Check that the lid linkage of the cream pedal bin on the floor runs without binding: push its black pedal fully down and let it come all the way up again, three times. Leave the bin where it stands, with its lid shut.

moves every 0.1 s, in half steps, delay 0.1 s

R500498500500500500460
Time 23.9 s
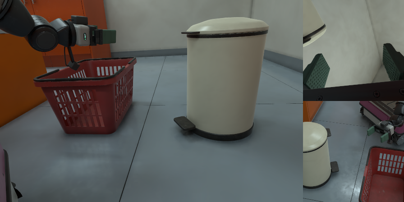C521 R461501409568507573429483568094e420483355

R504500495503504505460
R509502486507508512460
R516506475512514523460
R520510466516520530460
R527516461520526537472
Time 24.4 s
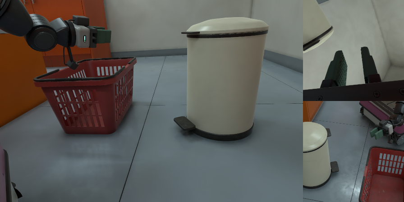C521 R463502406572510568436471572015e420483354

R531520456524530540500
R534526454525532543500
R535530456525534543500
R536532458526534540500
R535536459526534540500
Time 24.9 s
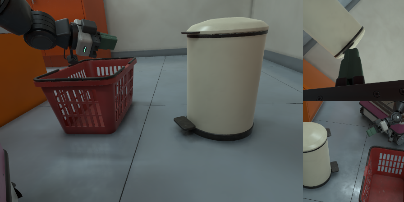C521 R472510394583527550477436573000e423482351

R536540460526534540500
R535542463528536539500
R536544465527538538500
R537546467527538538500
R537548471528538535500
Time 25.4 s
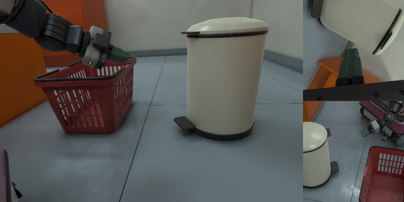C521 R480520385583544534518421558000e429484351

R538550473530538534500
R537552476530538534500
R536552478530540534500
R538554482529540532500
R535554486529540532500
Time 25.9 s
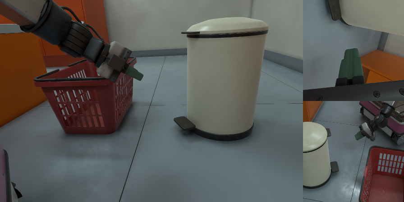C521 R491534379575563519560422520000e443489352

R535554490528540531500
R535552493530542530500
R535554497530542530500
R534554500530542530500
R533554507530542530500
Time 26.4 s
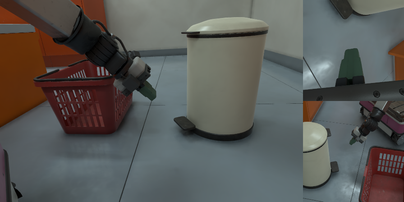C521 R499547377564576513577439480000e455495354

R531552511530544527500
R531550515530544527500
R527550522530544527500
R523548526527540524500
R520544528523538522500
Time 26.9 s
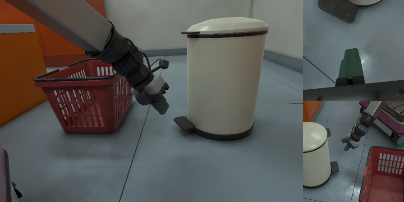C521 R506561381549586513572469438000e469503358

R515534528518530517500
R511526528516524512500
R504516520511514508500
R501508511
hold
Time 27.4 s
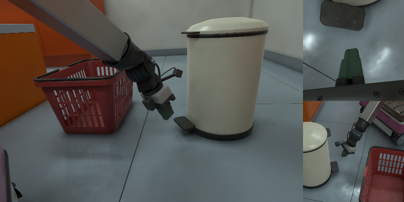C521 R509568387541590515560486421000e476510364

R500498500500500500500
hold
R504500503497500499500
R517506516493502495500
R534516529485502490500
R542526536481502485500
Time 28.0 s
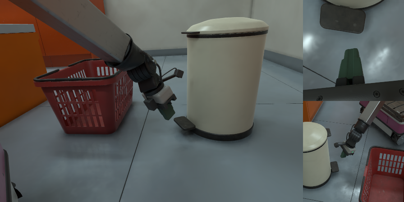C521 R511569389543589512559482421000e477511366

R541534535479504486500
R531536524477504492500
R518536513477502499500
R506532506478500505500
R501530502481500510500
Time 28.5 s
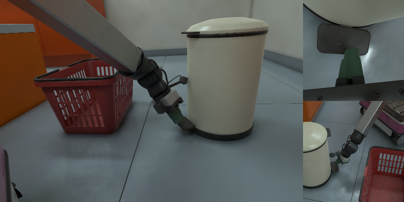C521 R519578396549587494556464425000e482521381

R500528500482500512500
R500528500482500512500
R500534500481500515500
R500540500481500515500
R500542500483500514500
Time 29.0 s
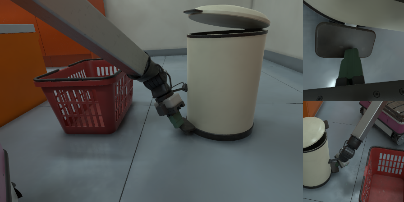C521 R519583396540589479559457432000e487526389

R500540500484500513500
R500536500486500512500
R498532501487500509500
hold
hold
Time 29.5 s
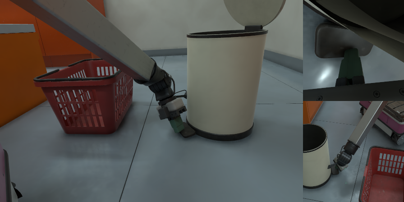C521 R519588396533588467563453438000e491531396

hold
hold
R497510499505498502500
R497504499510498497500
R497494499517500493500
R497484499518500491500
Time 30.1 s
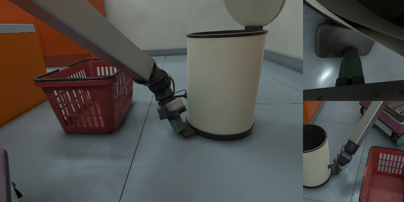C521 R519588396535589471562454436000e490531394

R499474498519500490500
R500472500517500489500
R500474500517500489500
R500476500516500491500
R499476498514500492500
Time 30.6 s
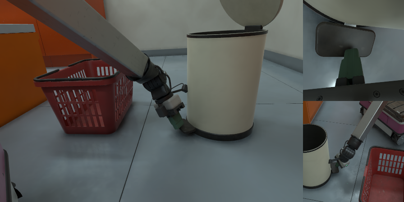C521 R519583396543589484558459430000e486526388

R499478498510500493500
R500484500508500494500
R500488500507500496500
R500492500
hold
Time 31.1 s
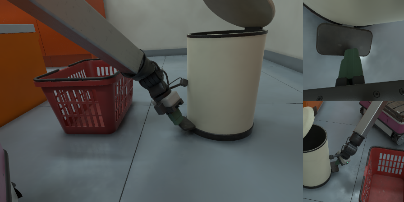C521 R519579396548587492556463426000e483522383

R500500500
R500504500496500502500
R500510500493500504500
R500516500490500507500
R500522500485500510500
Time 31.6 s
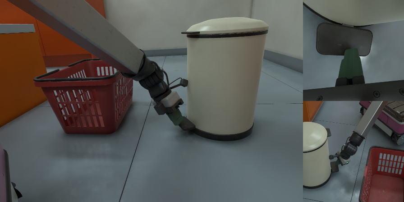C521 R519580396547588491556462427000e484523384

R501526502482500512500
R500534500480500513500
R500542500481500515500
R501542502481500515500
R501540502484500513500
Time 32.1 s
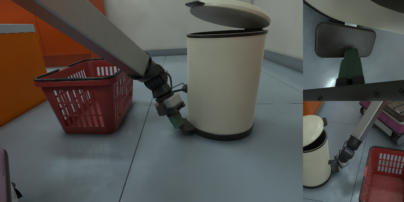C521 R519584396539589477560457433000e488527391

R500534500485500510500
R500530500489498508500
R500524500492498506500
R498516501
R498510501504500500500
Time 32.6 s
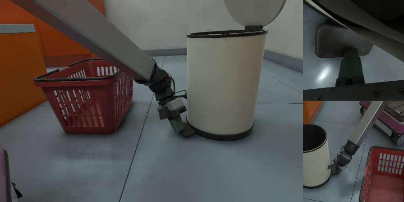C521 R519588396533588467563453438000e491531396

R498504501512500496500
R497494499517500493500
R497484499518500491500
R500476500517500489500
R500472500517500489500
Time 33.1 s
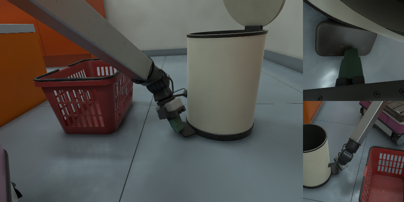C521 R519587396537589475561456434000e489530392

R500472500518500491500
R499474498516500491500
R500478500514500492500
R500480500511500492500
R500484500508498494500
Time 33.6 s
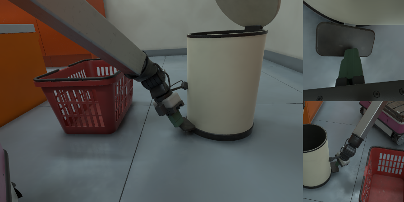C521 R519581396545589488557461428000e485524386

R499488498507500496500
R500492500504500498500
hold
R500500500
R500504500496500502500
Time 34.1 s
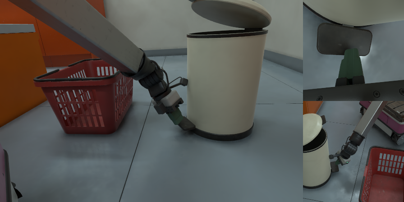C521 R519579396548587492556462426000e483522384

R500510500493500504500
R500514500490500507500
R500522500485500510500
R500526500482500512500
R500534500480500513500
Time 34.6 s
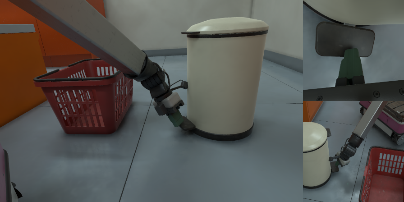C521 R519581396543589484558459430000e486525388

R500542500481500515500
R501542502481500515500
R501540502483500514500
R500536500486500512500
R500532500487500509500
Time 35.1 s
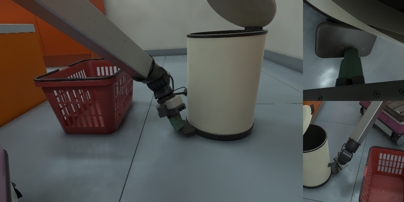C521 R519586396535589471562455436000e490529394

R500524500492500506500
hold
hold
hold
R498510501506500499500
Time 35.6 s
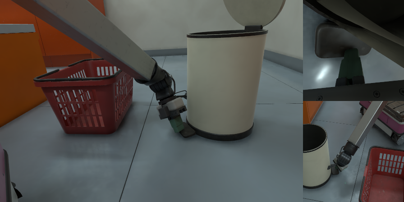C521 R519588396532588466563453439000e491532397

R498502501513500495500
R497490499519498490500
R499478498523498488500
R499466498522500486500
R500462500524500485500
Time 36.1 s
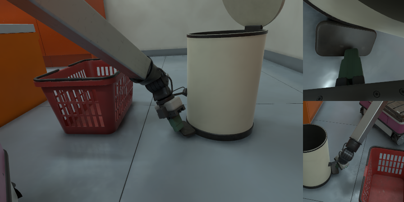C521 R519586396539589478560457433000e488529391

R500462500524500485500
R499460498523500488500
R497454495517500493500
R492448489512500498500
R482440480512500501500
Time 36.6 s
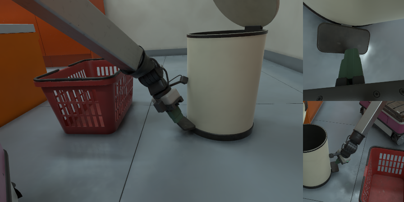C521 R518574395548588495556465425000e483518381

R475432470513498502540
R467428459514498504540
R461428453514498506540
R457430446514500506540
R456434444514498506540
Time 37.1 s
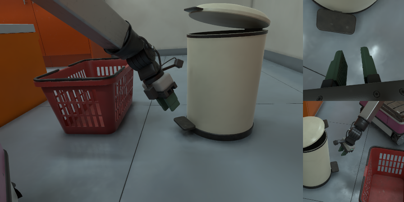C521 R511559386545589505558475423040e477504369

R458440448514498504540
R462448455512498505527
R470460466509500504500
R480472475505500502500
R489484488503500501500
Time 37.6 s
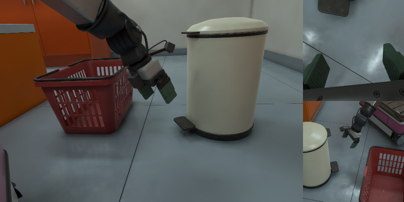C521 R501546375541590514559485421094e469489352

hold
hold
hold
hold
hold
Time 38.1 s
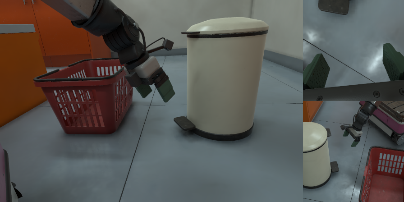C521 R500545374541590515560486421094e468487350

hold
hold
hold
hold
hold
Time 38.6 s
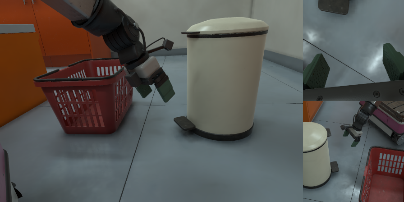C521 R500545374541590515560486421094e468487350

done
